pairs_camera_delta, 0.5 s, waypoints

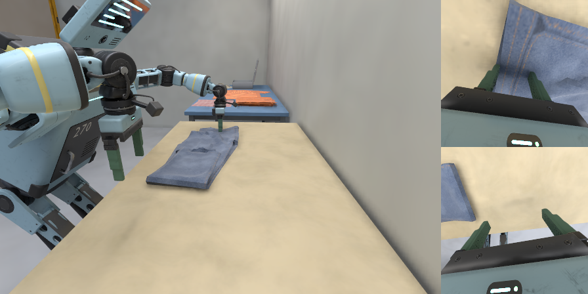R -211 35 586, 2 92 40, -6 40 -91, 110. L 0 -105 1423, 1 96 29, -4 29 -95, 61. Base. Camera 405, -1 -94 -34

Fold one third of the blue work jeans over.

R: position x=+0 y=+0 z=+0 | L: position x=+0 y=+6 z=+1 rotation rx=-0.5 ry=+0.4 rz=-0.2 grip=-17 | base forward=+0 left=+0 turn_left=+0.0
